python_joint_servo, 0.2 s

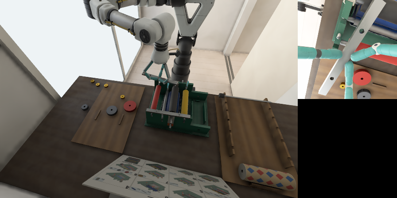R joints 98 43 -95 106 -89 89 -106, 477 -126 130, 0 -3 -100, 98 -19 1, 14, tips 0 -16 166, 9 8 165, -8 8 165. Torso joints 313. Base. Camera 1005 -40 644, -61 -17 -77, -22 97 -4
arm.servo_j([1.716, 0.755, -1.666, 1.851, -1.545, 1.548, -1.852])
arm.gripper.move(0.014)
arm.move_thumb(0.000, -0.016, 0.166)
arm.move_index(0.009, 0.008, 0.165)
arm.move_middle(-0.008, 0.008, 0.165)
torso.move(0.313)
base.move(0.000, 0.000, 0.000)

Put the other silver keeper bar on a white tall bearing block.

arm.servo_j([1.718, 0.614, -1.640, 1.854, -1.521, 1.561, -1.857])
arm.gripper.move(0.000)
arm.move_thumb(0.000, -0.010, 0.163)
arm.move_index(0.008, 0.005, 0.163)
arm.move_middle(-0.007, 0.004, 0.163)
